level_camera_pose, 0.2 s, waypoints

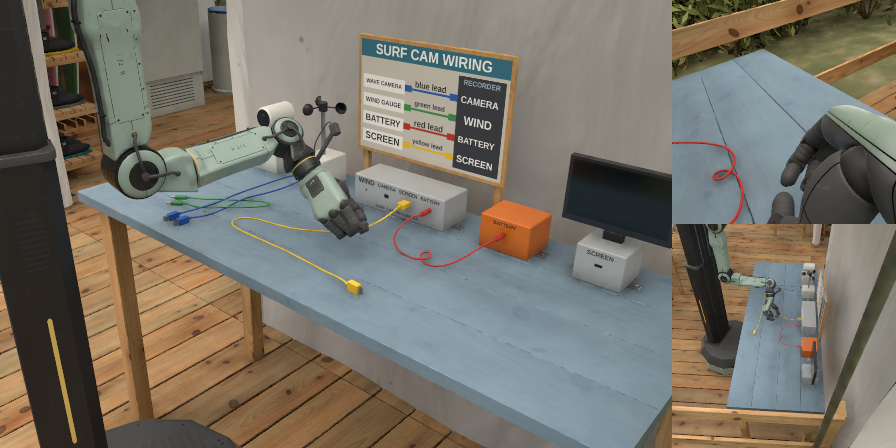R 63 629 1340, 67 73 13, 6 12 -99, 1, tips 22 41 128, 24 70 130, 8 53 89, -14 49 79. Base. Camera 1491, 0 42 91, 100 0 0
R516657585567573513506512401001t500500500i500500500m500500500r500500500 B500500500

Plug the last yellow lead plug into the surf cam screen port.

R511659575567574498478517404001t500501501i500502501
